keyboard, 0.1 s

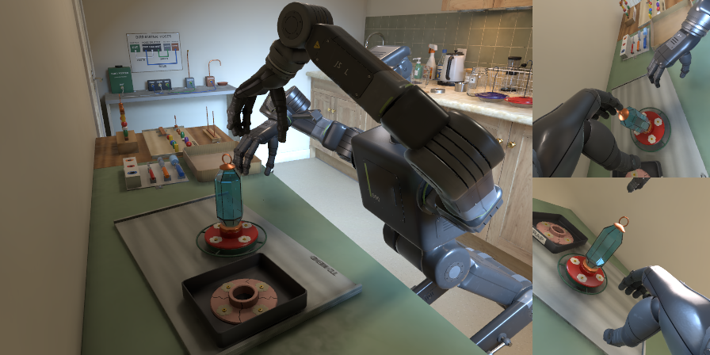R -32 347 929, -23 95 -23, -68 -32 -66, 68, tips 15 5 125, 21 88 126, 4 88 126, -12 89 122, -27 89 109. L -11 195 739, -1 100 -1, 78 0 -62, 79, tips 15 0 124, 21 -94 125, 4 -94 126, -13 -93 122, -28 -95 107. Base. Camera 1332, -1 37 93, 100 2 0

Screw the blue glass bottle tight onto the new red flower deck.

R> s1 x1 L> w1
